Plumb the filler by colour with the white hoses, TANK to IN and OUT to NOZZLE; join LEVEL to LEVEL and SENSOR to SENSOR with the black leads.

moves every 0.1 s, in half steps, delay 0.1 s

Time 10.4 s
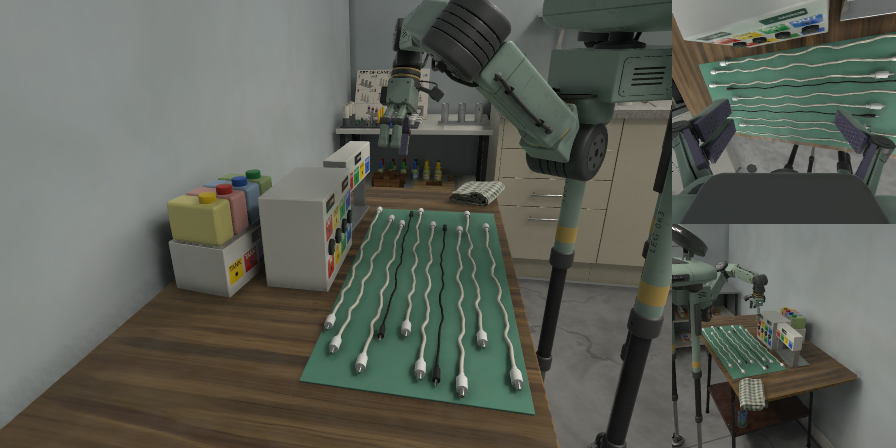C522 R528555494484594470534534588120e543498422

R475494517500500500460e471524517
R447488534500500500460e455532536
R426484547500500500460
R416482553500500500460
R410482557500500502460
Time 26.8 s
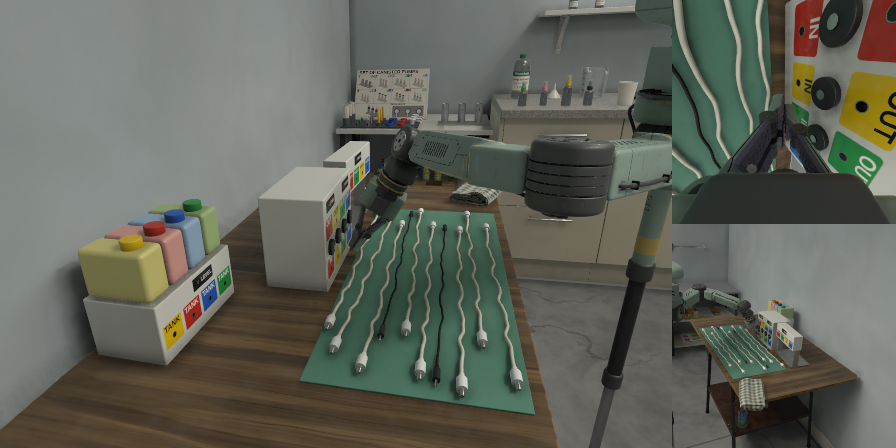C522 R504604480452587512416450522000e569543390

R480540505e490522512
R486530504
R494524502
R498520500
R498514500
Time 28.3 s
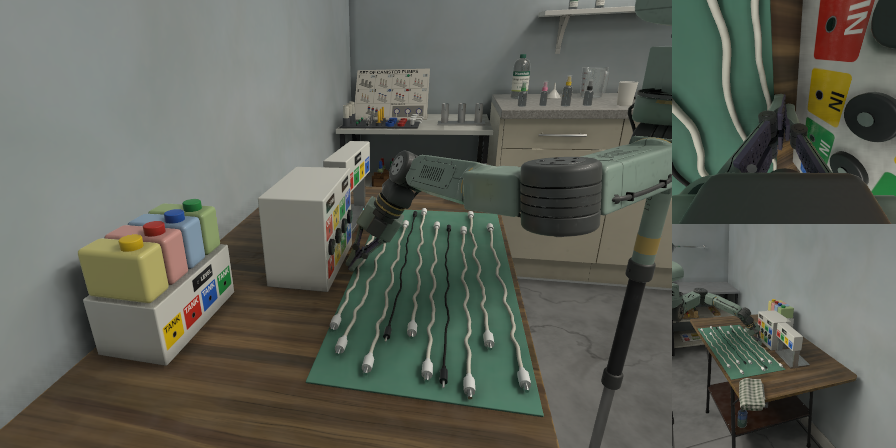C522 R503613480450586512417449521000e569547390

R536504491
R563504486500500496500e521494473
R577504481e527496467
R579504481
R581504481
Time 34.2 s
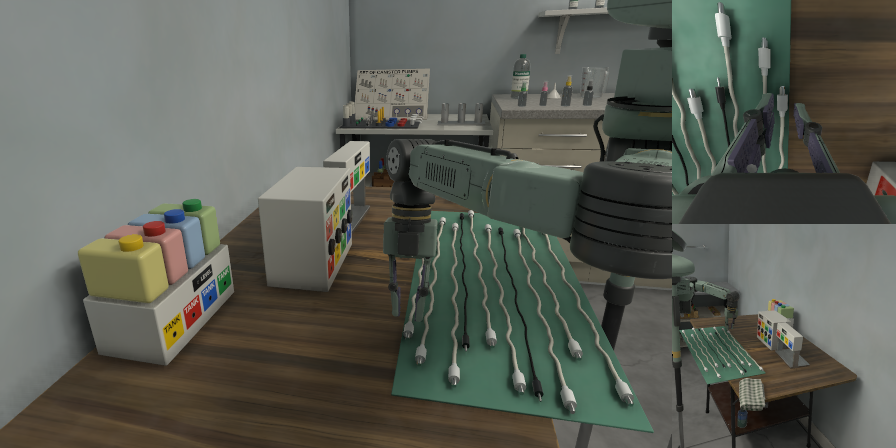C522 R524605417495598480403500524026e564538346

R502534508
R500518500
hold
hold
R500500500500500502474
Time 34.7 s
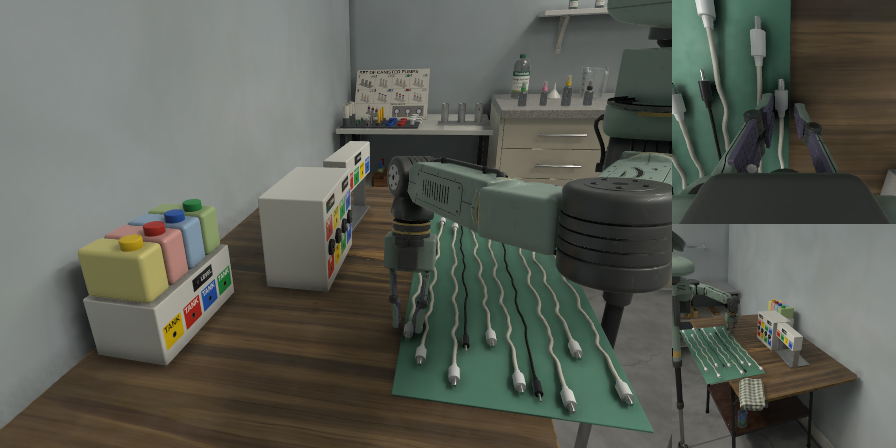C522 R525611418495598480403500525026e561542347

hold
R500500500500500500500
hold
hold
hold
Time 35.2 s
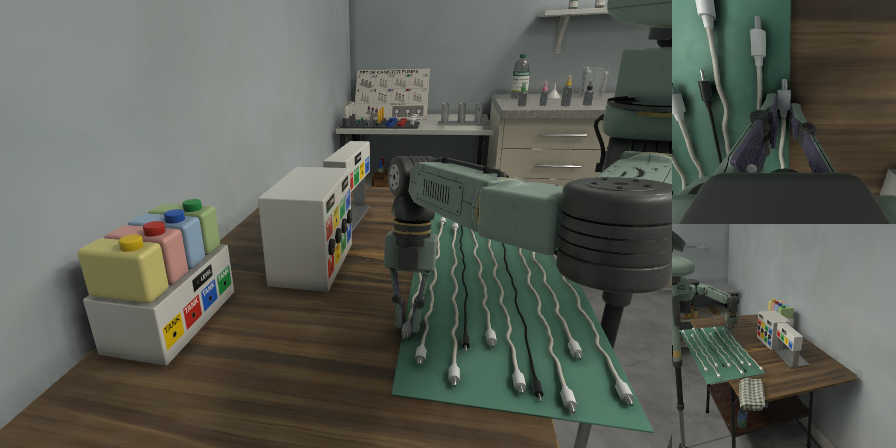C522 R525611418495598480403500525015e561542347

hold
hold
R500496500e500488502
R498472500
R492448496500504500500
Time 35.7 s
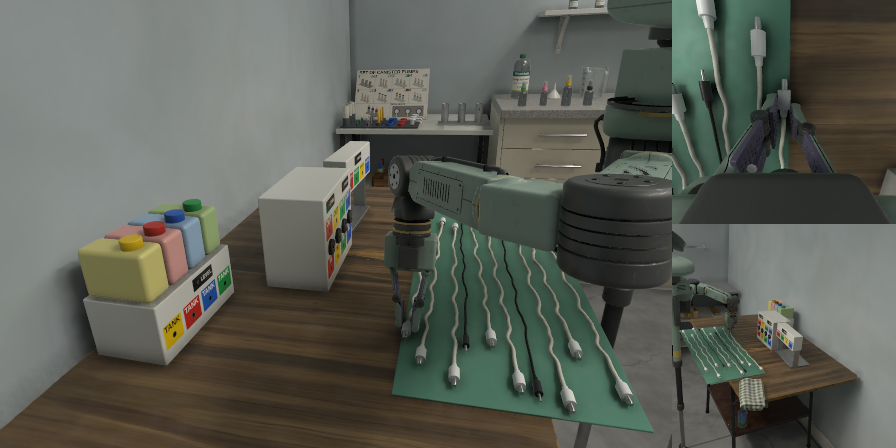C522 R525611418495598480403500525015e561541347

R469450485500518500500
R447468476500530500500
R435482472500536500500
R435490472500536500500e506496496
R435492472500536502500
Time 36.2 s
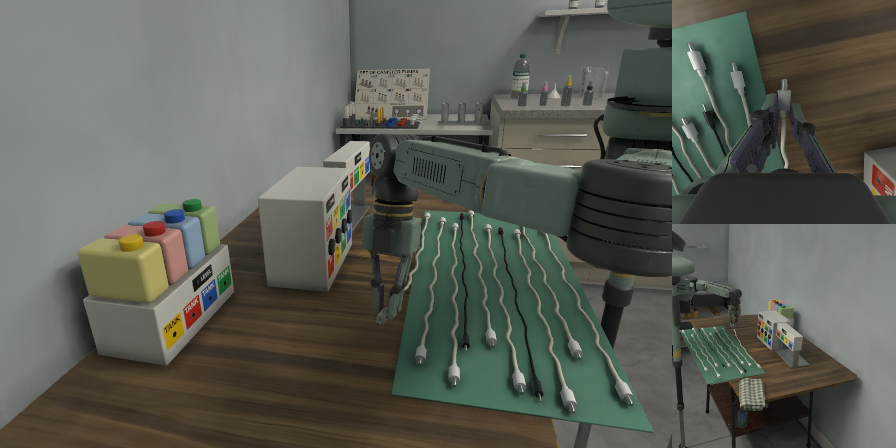C522 R511601412491598482413501549015e564537346

R435490472500536502500
R435490472500536502500
R437492472500536502500
R437492472500536502500e498500502
R435490472500536502500e496496504
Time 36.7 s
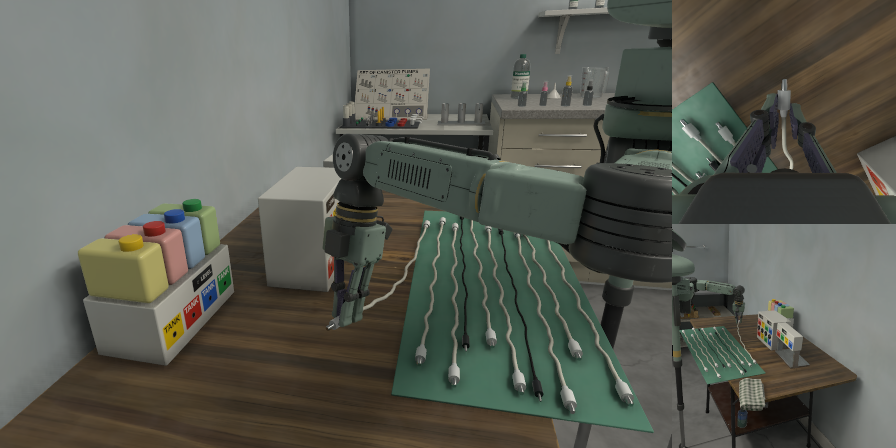C522 R496599405485598486432500573015e564538345

R437490474500536502500
R437492474500536502500
R439492476500538500500
R443494480500538500500
R449494484498536502500e488500510
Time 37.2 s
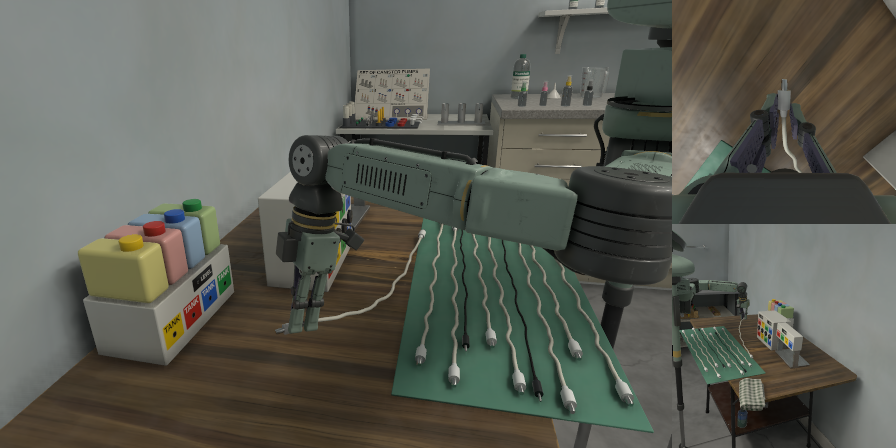C522 R479596398482598492460500592015e561539347

R452496490498536502500e486500512
R456496494500536502500e482504513
R458498499500536502500
R464500503500536502500
R466500507500538500500
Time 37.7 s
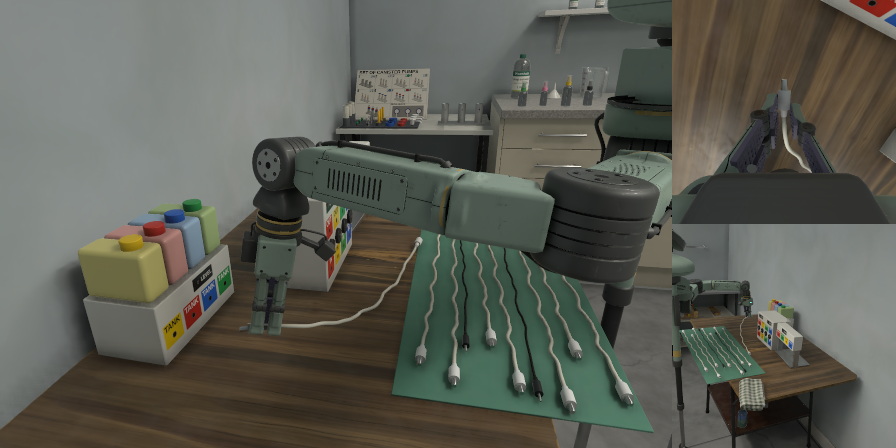C522 R466595397479598498492500600015e557541350

R466500509500538500500
R464504509500536502500
R447518514500528502500e463512535
R431532518500520500500e452514550
R427536521500512500500e446516560
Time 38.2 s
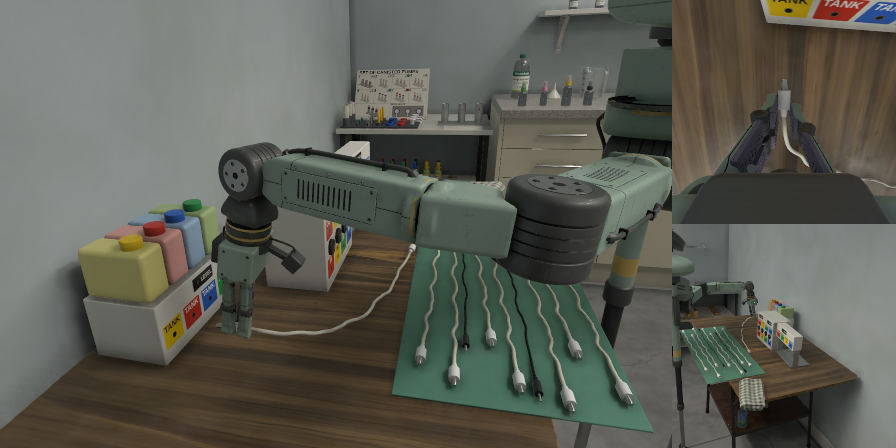C522 R455598399480598505523500597015e550544356

R435532518
R447522514
R460516511
R476508507
R492502502
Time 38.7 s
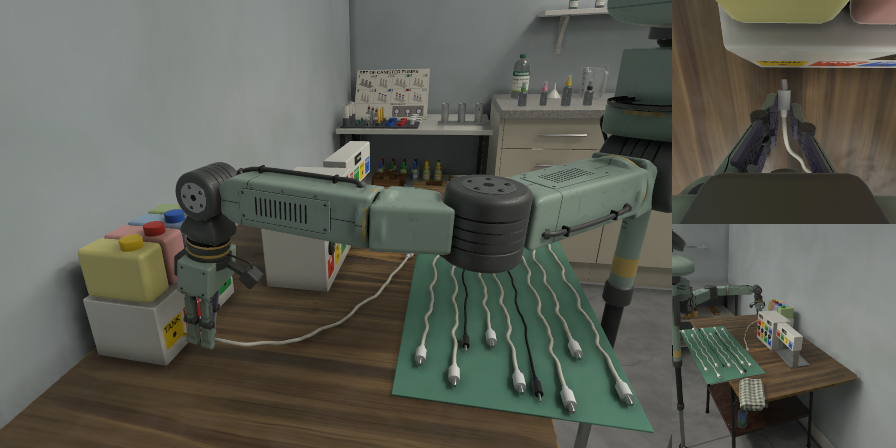C522 R440605404481598506526500596015e538548372

hold
hold
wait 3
R502500500
hold
hold
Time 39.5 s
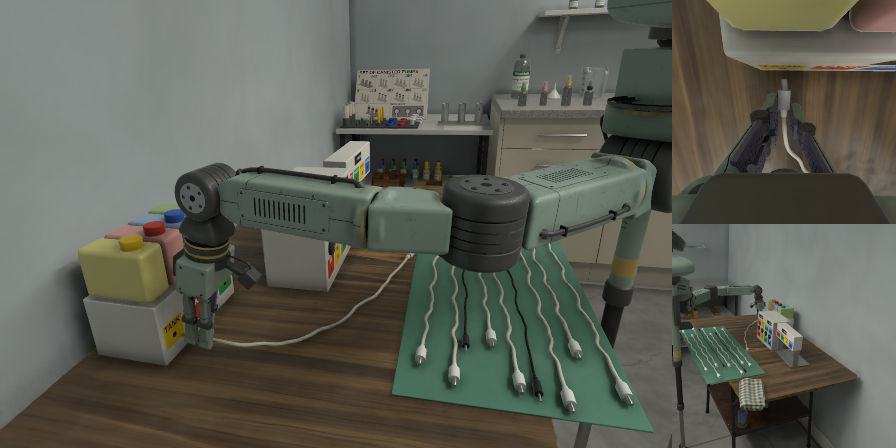C522 R440604403480598506526500597015e538548371

hold
R490500502
R480498501498500498500
R478500503
R480500505
R466500509
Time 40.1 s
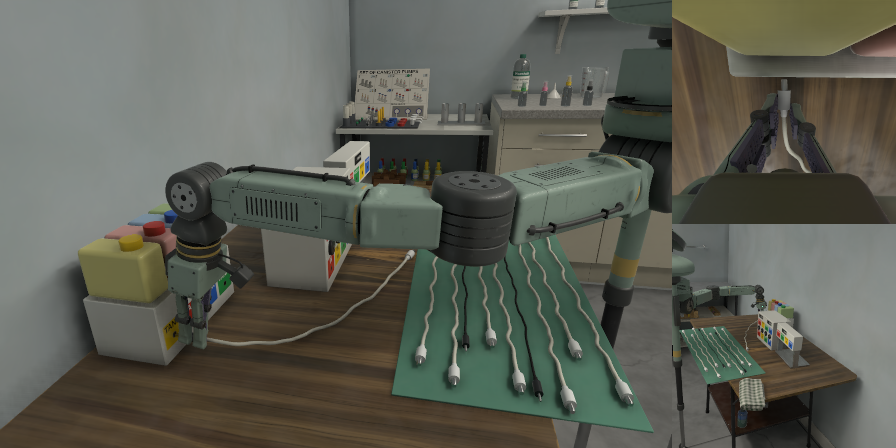C522 R437604404481598505526500597015e535548376

R445500514
R457502515
R490504508
R506502502
hold
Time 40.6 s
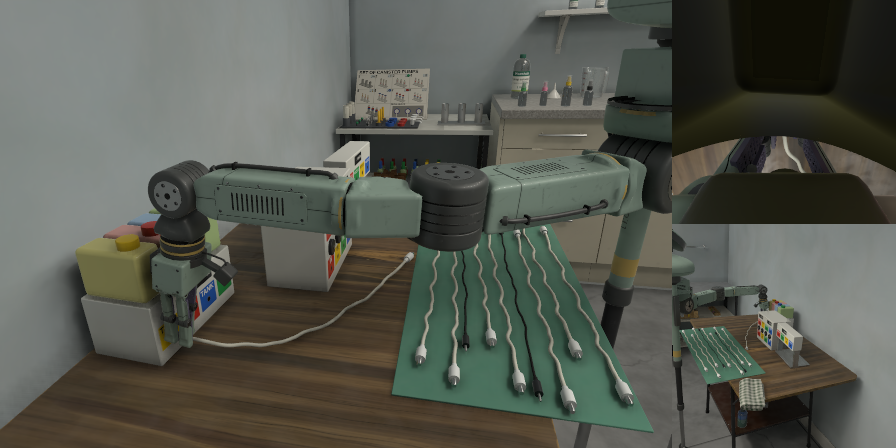C522 R431604405482598504526501597015e531548384

R506502504
hold
hold
R504500502
R502500500502502498510
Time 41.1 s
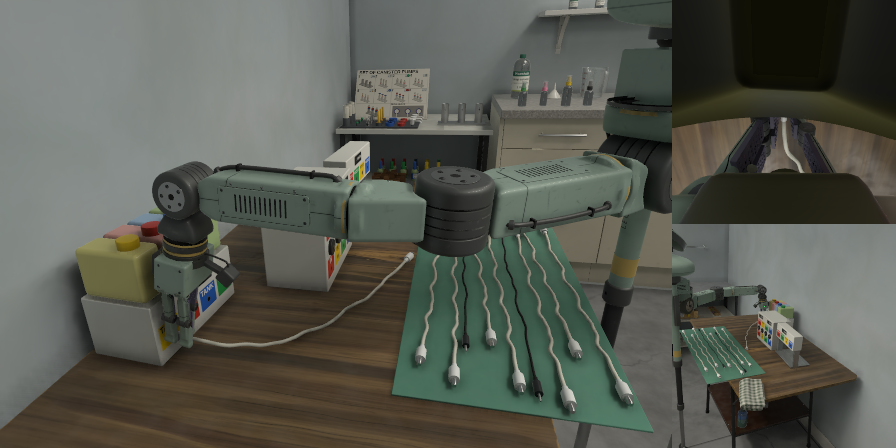C522 R432604405480598504526501597015e532548382

R502500500502502498506
hold
R500500500500500500500
R502500500
R506500496500506502500
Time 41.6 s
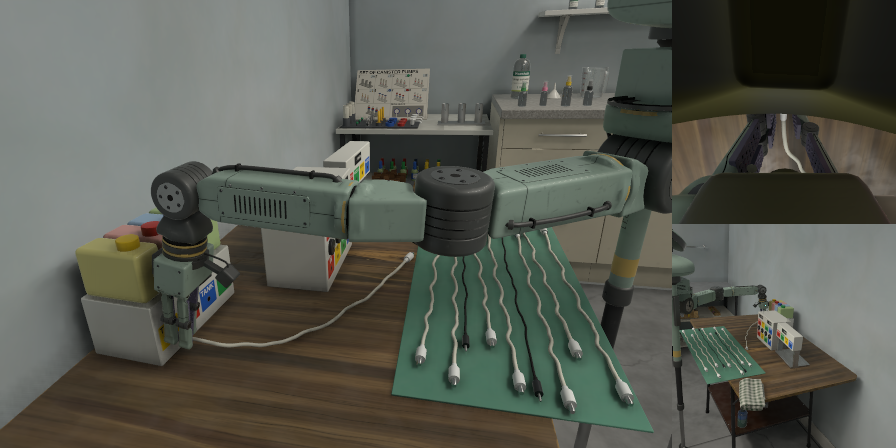C522 R432604405481598505526500596021e532549383

R512500492500510502500
Re509494480
R504500498
R500498500
R500500498500500500479
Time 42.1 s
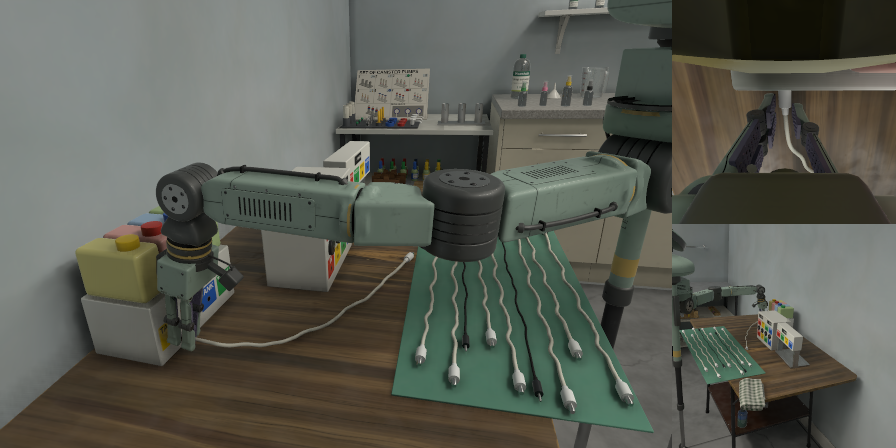C522 R434604404480598506531500595021e534548379

hold
hold
hold
hold
hold
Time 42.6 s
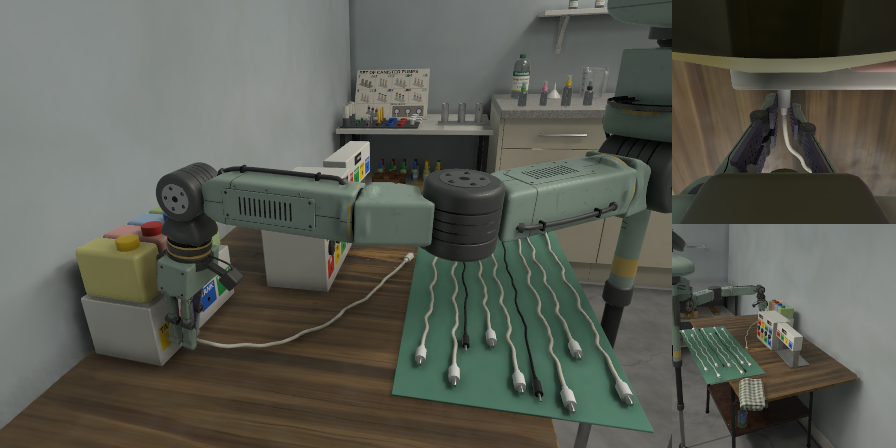C522 R434604404480598506531500595015e534548379

R500500500500500500500
hold
hold
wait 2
R498500500
R480500507
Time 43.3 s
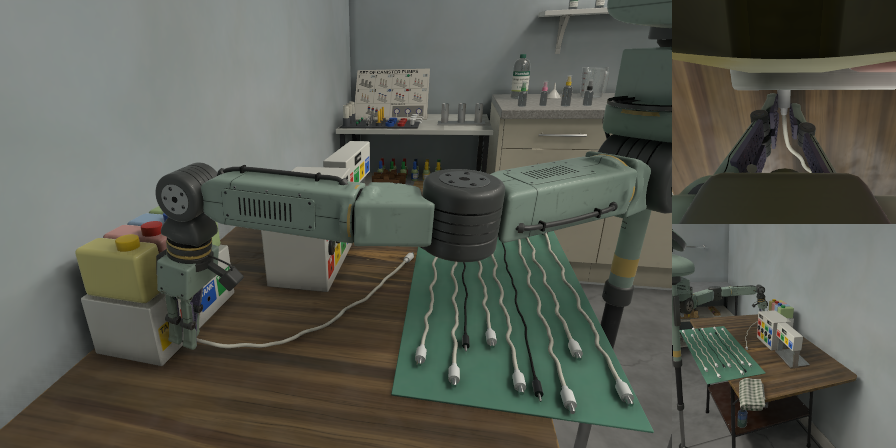C522 R434604404480598506531500595014e534549379

R462500513
R474500509
R496502504
R504502502
hold
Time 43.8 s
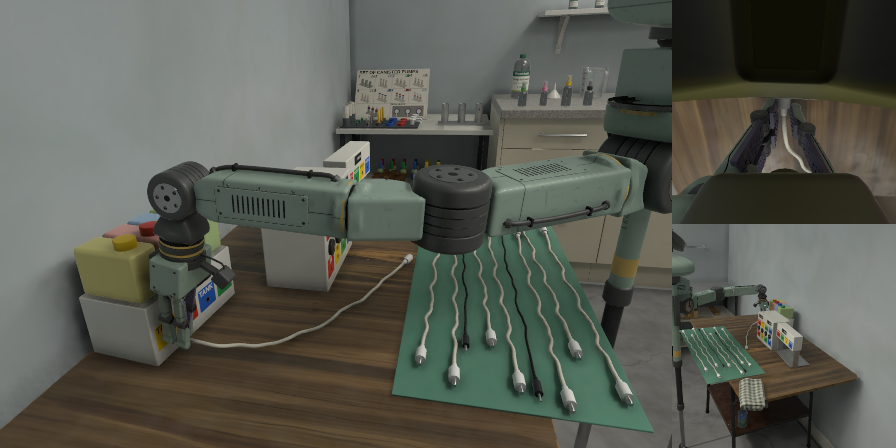C522 R431604404480598505530501595014e532548384

hold
R502500504502502500511
hold
hold
hold
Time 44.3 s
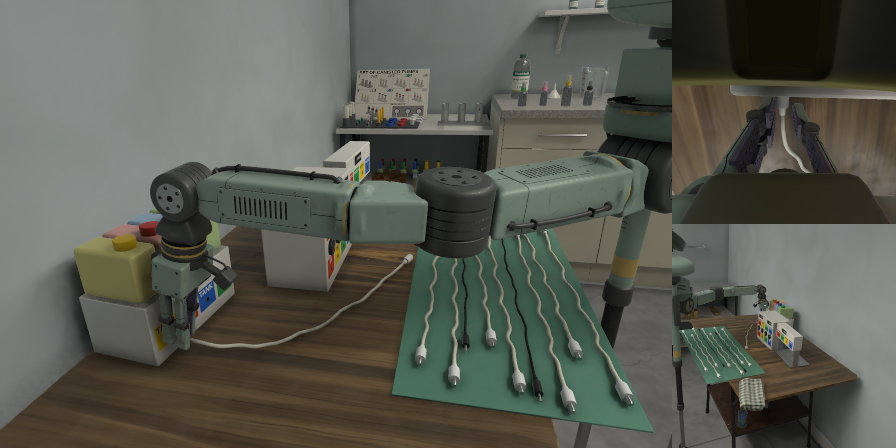C522 R431604404480598506531500595025e532549382

R502496500
R514472496e507478482
R530450491500504500500
R559454482500516500500
R583472477500530500500
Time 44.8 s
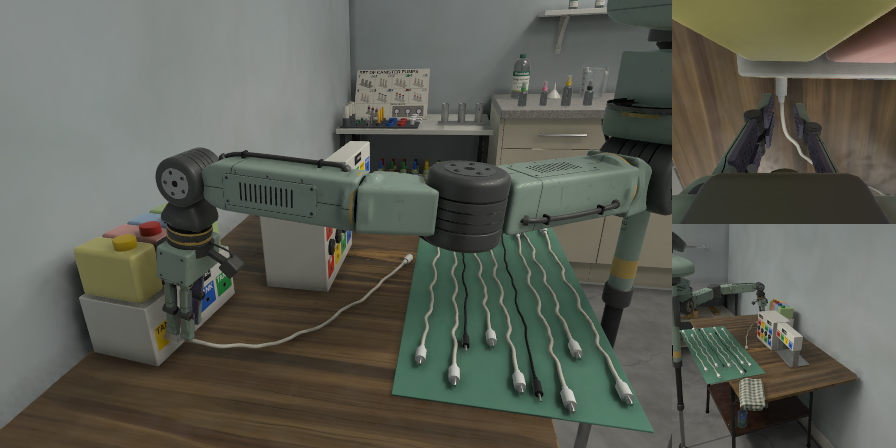C522 R438596403480598507536501593026e537544373

R595490475500536498500e567498406
R599498477502538498500e569504414
R599500479502540498500e567508426
R597502481500540498500e568512434
R592500491500538498500e560508448
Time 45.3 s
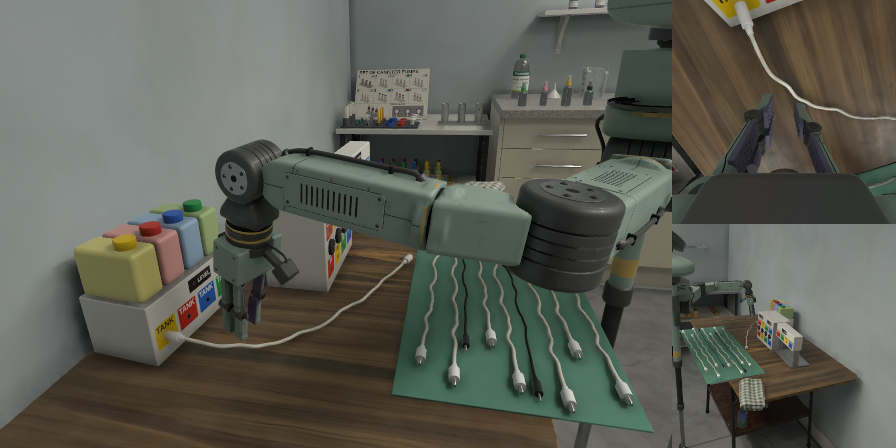C522 R462595397483598513563501578026e552545354

R588500503500538498500e553510458
R585502519500540498500e545508468
R581500535502540498500
R576500553502540498500
R572500571500540498500
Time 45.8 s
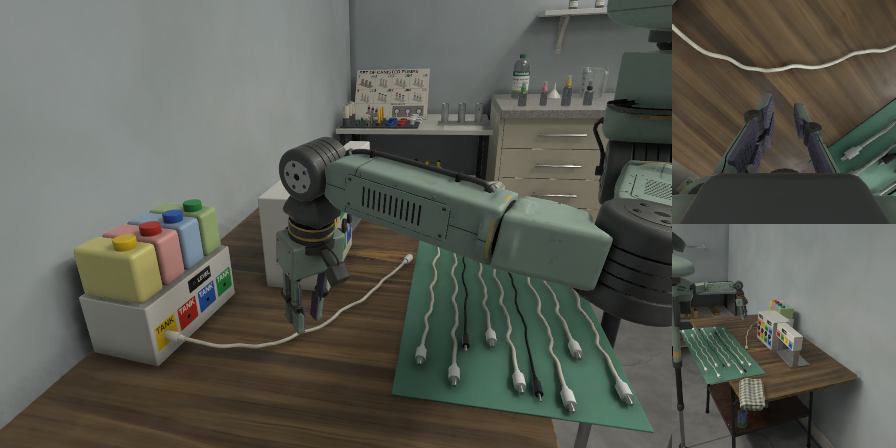C522 R484595402489598518586501551026e566547343

R565502584500538498500e490502506
R559502592500536498500e482498511
R557502598500536498500e469500519
R555502596500536498500e465502525
R557500598502536500500e463500527
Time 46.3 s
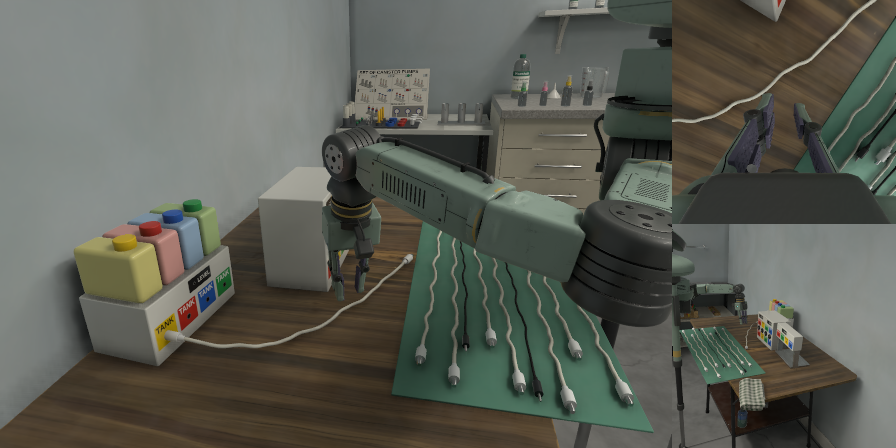C522 R501595425496598520598500519026e564548345

R559502598502536500500e457504535
R555500596500536498500e451502540
R555500596500536498500e448496546
R555502594502534500500
R557500594502534500500
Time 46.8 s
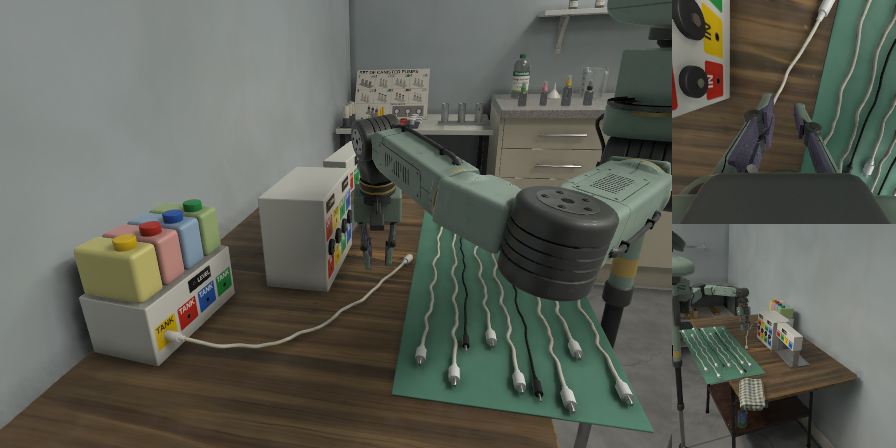C522 R516596451503598520599500486026e551548355

R555498594500534500500
R557500596500536500500e443494578
R555502596502536500500e447496582
R551502588502532498500e455496578
R542502569500526498500
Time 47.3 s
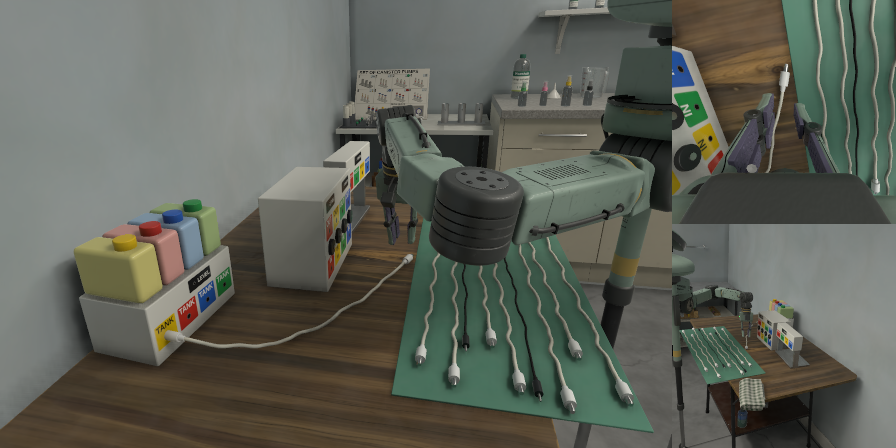C522 R531596477509598518589500454026e536547374

R530500549500518500500
R515498525502510500500
hold
hold
hold
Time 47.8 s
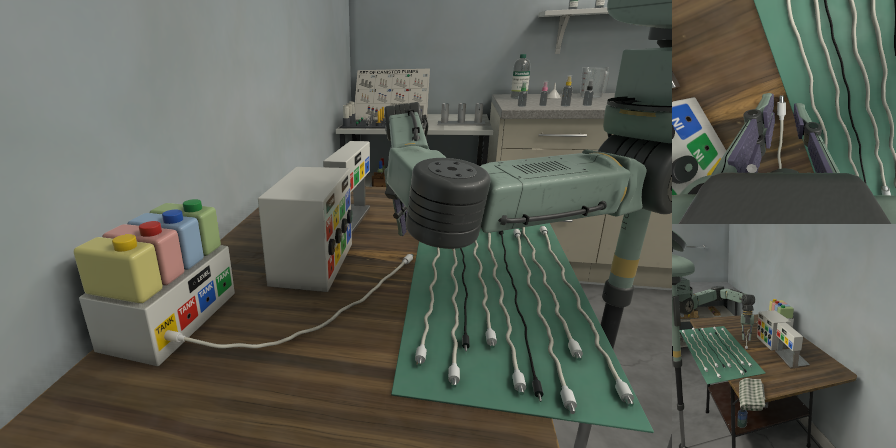C522 R537596486512598517583500444026e531547385

hold
R488526488
R477552475
R475562471e513530474
R479558475
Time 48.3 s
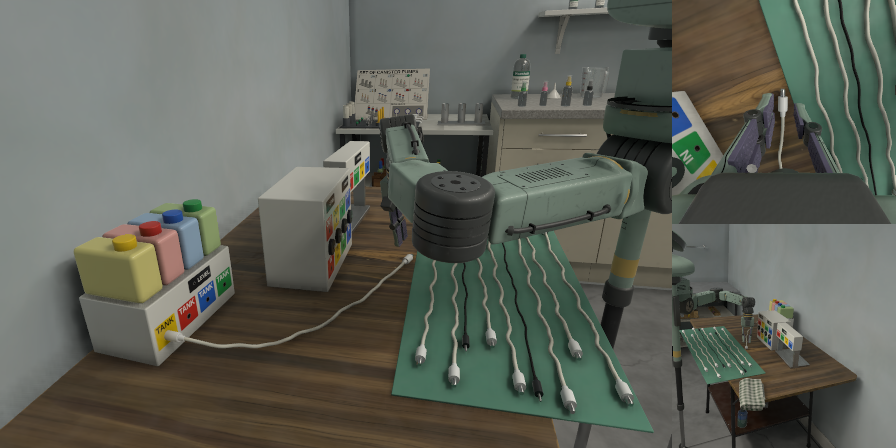C522 R534603482512598517583500444026e532550383

R488546486
R496534496
R500518500
hold
hold
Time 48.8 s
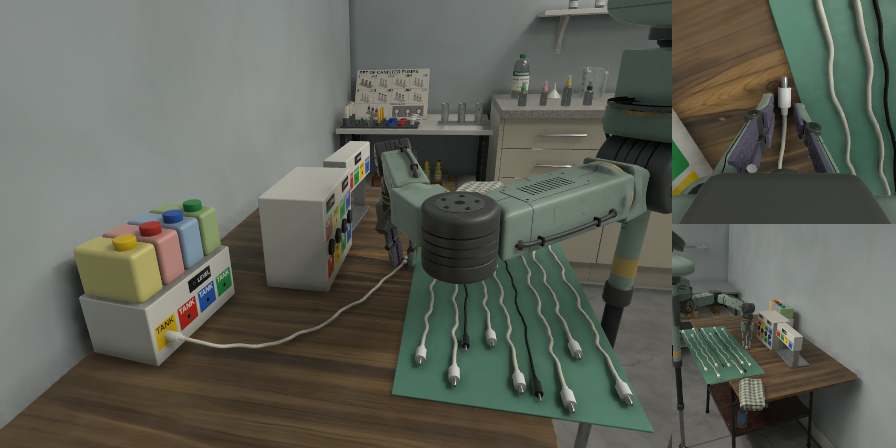C522 R532612480512598517583500444026e534556379

R500500500500502500474
hold
R500500500500500500500
hold
hold
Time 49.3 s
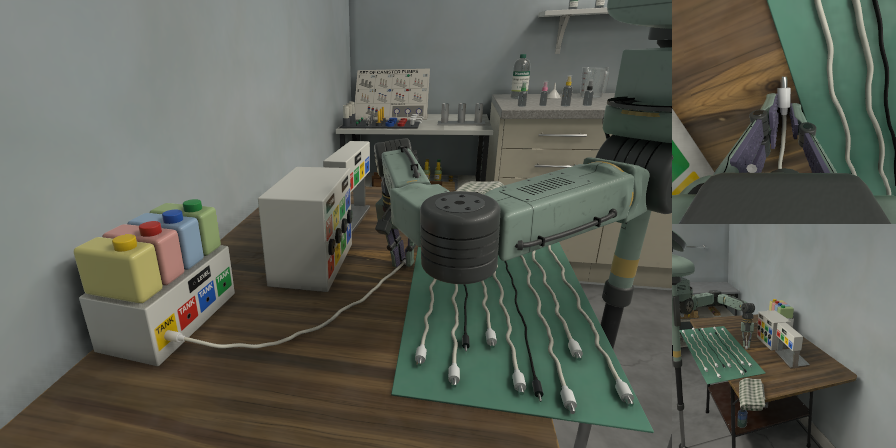C522 R532612480512598517583500444015e534556379

hold
hold
hold
R500496500
R498470500500498500500
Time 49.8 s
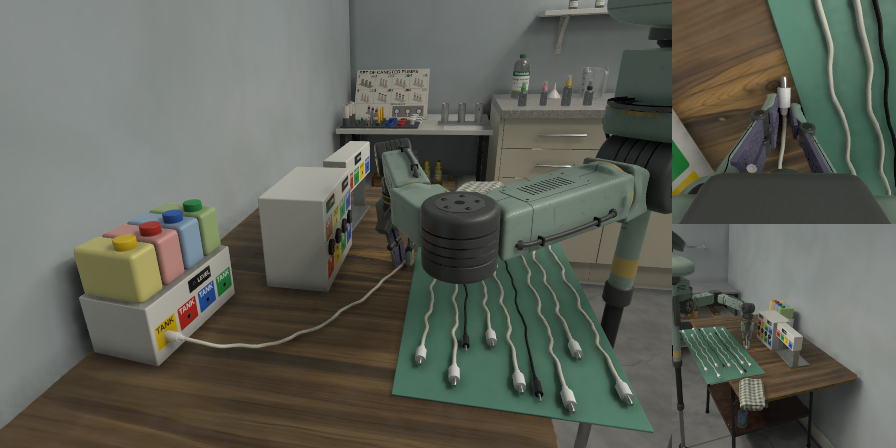C522 R532612480512598517583500444015e534556379

R498444498500494500500e500468496
R496448496500482500500e502466492
R492468492500470500500
R490484492500464498500
R488490490500464500500
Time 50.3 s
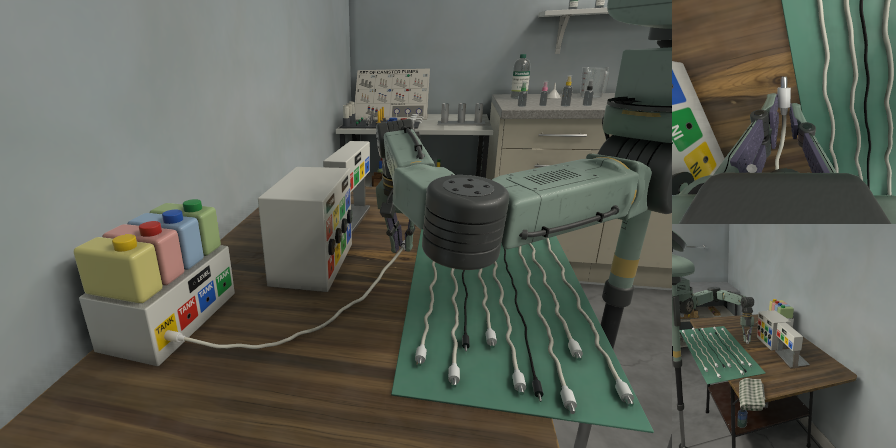C522 R530602479508598519591500458014e534550378

R490494492498464500500
R488494492500464500500
R488494492500462500500e509484484
R488492490500462500500
R490492490500464500500
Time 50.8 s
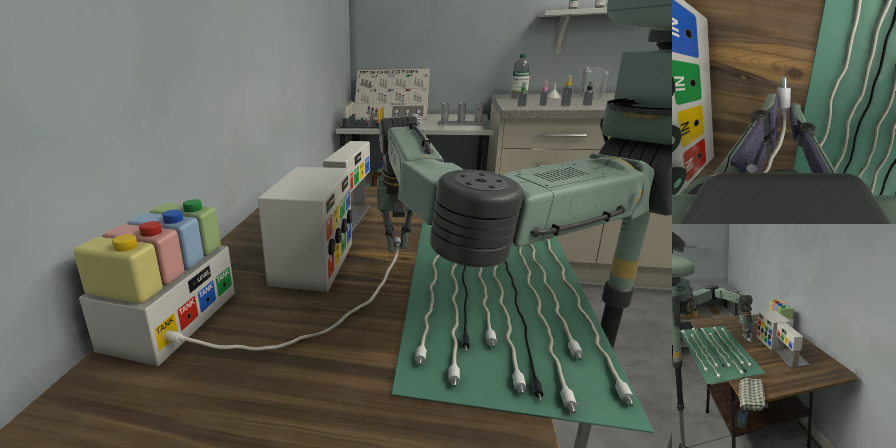C522 R527600476502598521600500491014e537548374

R490492490500462500500
R490494492500464500500
R488494492500464500500
R488494490500464500500
R490494490498464500500
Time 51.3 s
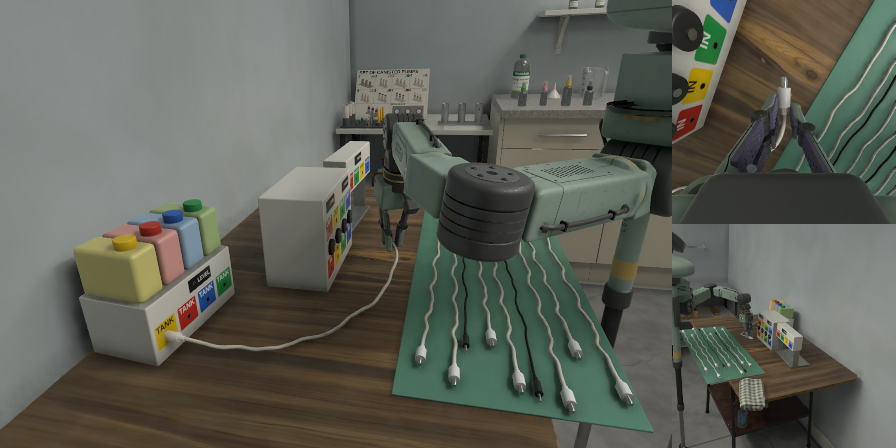C522 R524598473494598520596500529014e539544371

R490494490498462500500e502480496
R490492492500462500500e502482498
R490494492500464500500e502484498
R488496490500462500500e502488500
R488496492500462500500e502484498
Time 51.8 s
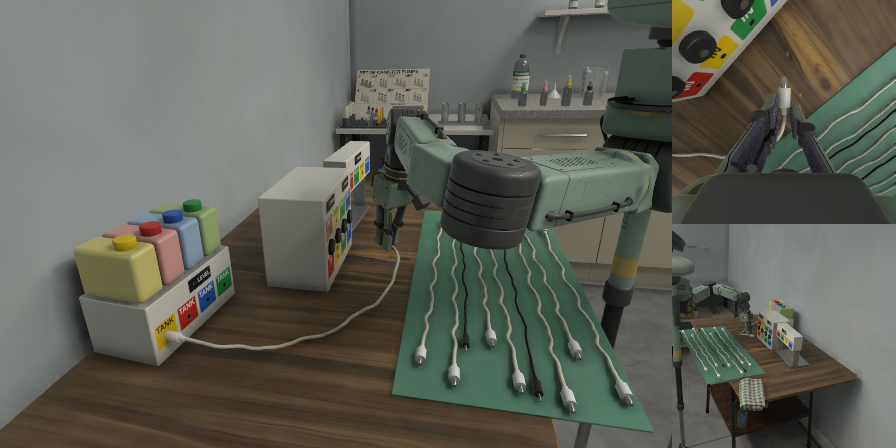C522 R522597471488598517582500557014e539541371

R490498494500464500500
R490502496500464500500
R490506496500462500500
R492510498500462500500
R492514500500462500500
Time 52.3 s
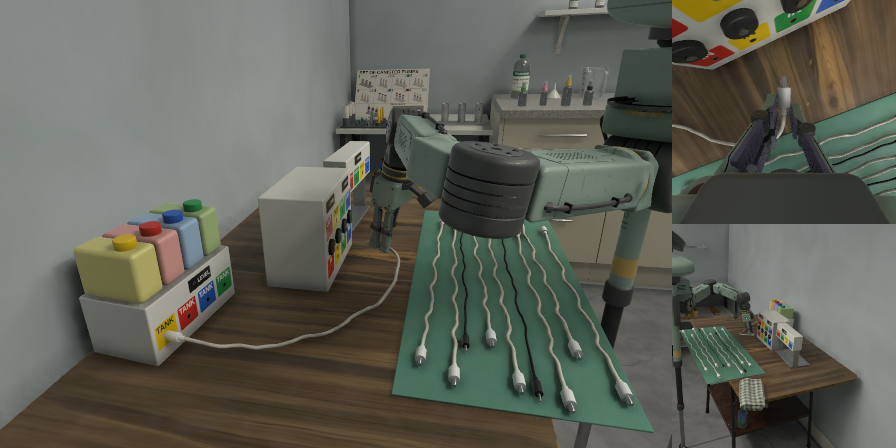C522 R519597469483598512557500582015e539538372

R490516502500464500500
R490516502500464500500e491494516
R480520503500468500500
R470520507500476500500
R464520511500484498500
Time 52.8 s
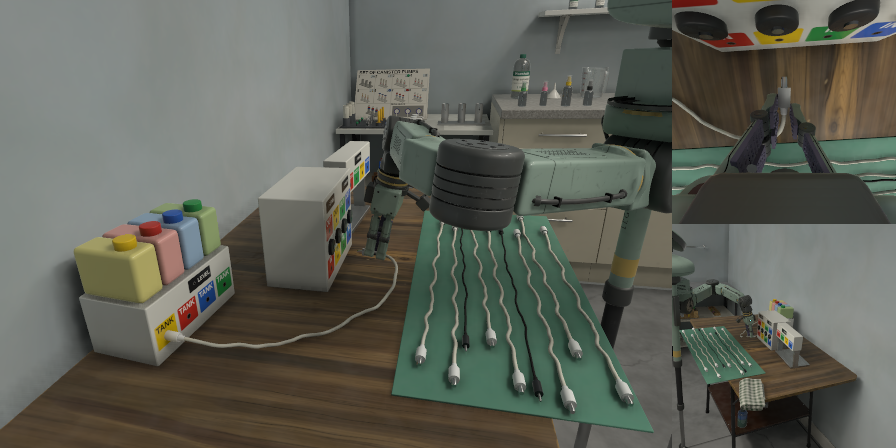C522 R515602470480598506529500596015e536538376

R464516509
R476508505
hold
hold
hold
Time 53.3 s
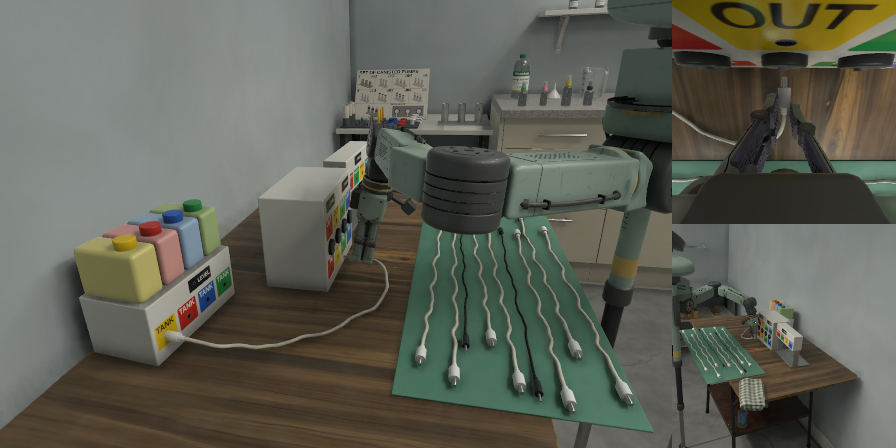C522 R509605471480598505524500597015e534540379

hold
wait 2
R492498504
R482498505
R482500505
R482500503
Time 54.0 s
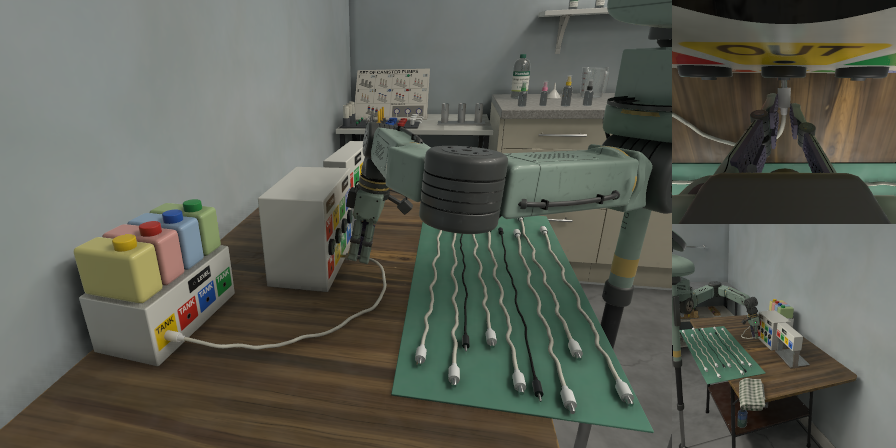C522 R506604472480598505524500597015e534540380

R470500507500500502500e496496510
R458500511e491498520
R472500507e496498510
R490500504
R496500502
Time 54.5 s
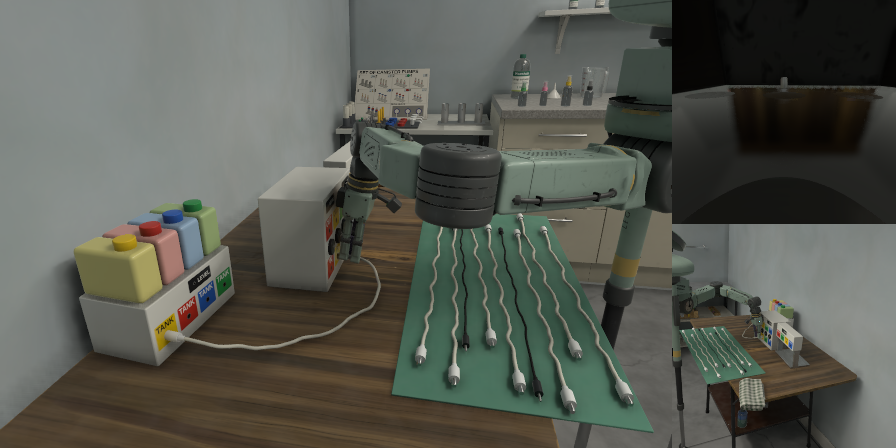C522 R502604473482598504524501597015e533540382

hold
R496500502
hold
hold
R500500500500500500500
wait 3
R500500500500500500511
hold
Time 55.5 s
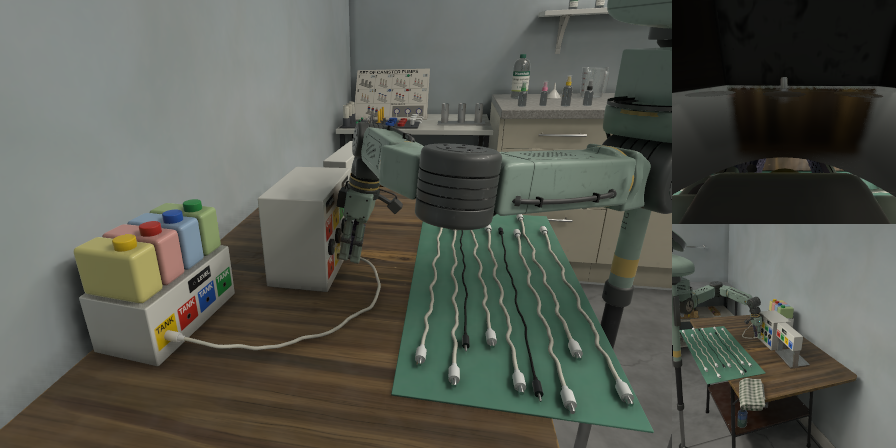C522 R502604473480598504524500597015e533540382

hold
hold
hold
hold
R504490500
R512466498502498502500
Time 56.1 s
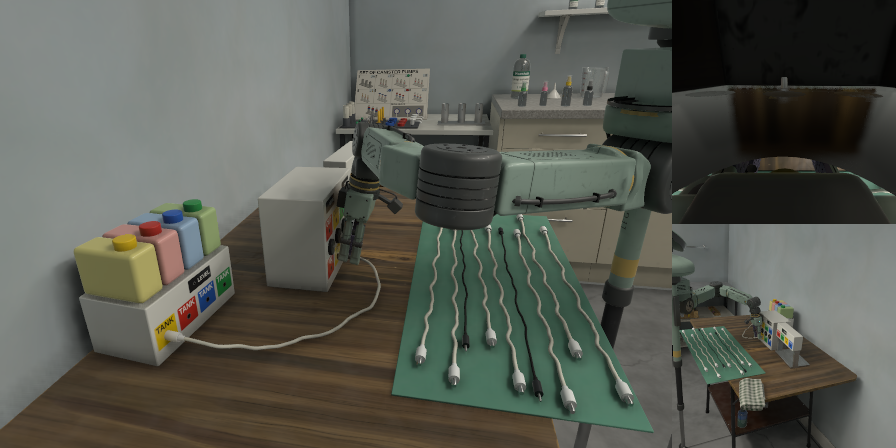C522 R502604473481598504524500597026e533540382

R520452497502492502500
R526458493500480500500
R528478491498470500500e502476504
R526492489498464500500e502480504
R526498487500464500500e504484498
